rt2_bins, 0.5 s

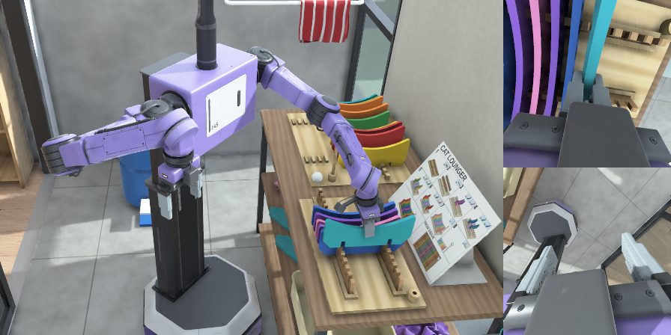R 329 -429 419, 0 0 -100, 0 -100 0, 94. L 644 56 154, 15 14 -98, 68 -73 0, 15. Base. Camera 1026 -1141 1244, -46 67 -59, 81 59 4

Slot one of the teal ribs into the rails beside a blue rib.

0 128 128 128 128 128 128 0 128 128 113 128 128 128 239 128 128 128
